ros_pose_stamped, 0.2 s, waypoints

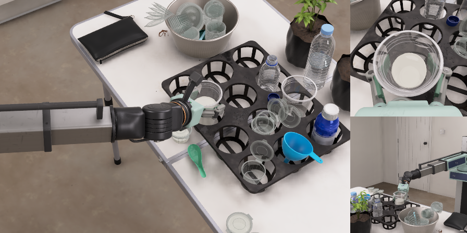R 865 -190 71, 82 30 -50, 34 -94 0, 73. Camera 303 -958 1173, 33 54 -77, 85 -53 -1
pose: {position: {x: 0.8645, y: -0.1903, z: 0.0711}, orientation: {x: -0.852, y: -0.150, z: -0.494, w: 0.087}}
gripper: {position: 0.0726}

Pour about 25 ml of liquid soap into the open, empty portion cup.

pose: {position: {x: 0.8646, y: -0.1902, z: 0.0796}, orientation: {x: -0.852, y: -0.150, z: -0.493, w: 0.087}}
gripper: {position: 0.0690}
